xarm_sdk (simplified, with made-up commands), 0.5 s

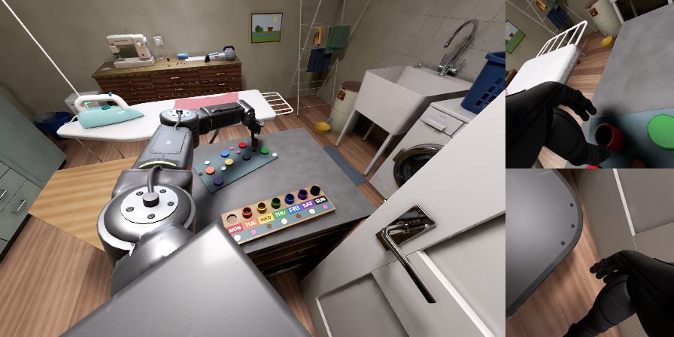R 42 -261 355, -49 -8 -87, 87 -2 -49, 81, tips 13 -10 103, 18 89 104, 3 90 105, -11 90 102, -24 88 86. L 587 579 853, 0 -1 -100, -90 -44 0, 42, tips 12 -12 105, 20 -67 106, 6 -67 106, -8 -34 55, -18 -33 50. Base. Head 48 47. Camera 106 61 1363, 46 51 -73, 74 -67 0
right.set_servo_cartesian([41.6, -260.6, 354.9, -150.8, 4.8, 91.2])
right.set_gripper_position(850)
right.move_thumb(12.5, -10.4, 103.3)
right.move_index(17.7, 89.0, 104.3)
right.move_middle(3.3, 89.7, 105.3)
right.move_ring(-10.5, 90.0, 102.2)
right.move_little(-23.7, 87.9, 85.7)
left.set_servo_cartesian([586.8, 578.6, 853.4, 179.9, -0.5, -64.0])
left.set_gripper_position(441)
left.move_thumb(12.4, -12.2, 104.5)
left.move_index(20.3, -66.6, 105.8)
left.move_middle(5.6, -66.6, 105.5)
left.move_ring(-8.3, -33.9, 55.3)
left.move_little(-17.9, -33.0, 49.9)
base.move(0.0, 0.0, 0.0)
head.move(48.1, 46.8)

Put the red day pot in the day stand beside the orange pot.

right.set_servo_cartesian([41.4, -260.6, 354.9, -150.9, 4.8, 91.2])
right.move_thumb(12.5, -10.3, 103.3)
right.move_index(17.8, 89.0, 104.3)
right.move_ring(-10.6, 89.9, 102.2)
left.set_servo_cartesian([587.4, 580.2, 846.9, 180.2, -0.2, -63.6])
left.set_gripper_position(443)
left.move_thumb(12.5, -12.5, 104.5)
left.move_index(20.3, -66.7, 105.8)
left.move_middle(5.6, -66.7, 105.5)
left.move_ring(-8.4, -34.2, 55.4)
left.move_little(-17.7, -33.1, 49.9)
base.move(-0.1, 0.0, 0.0)
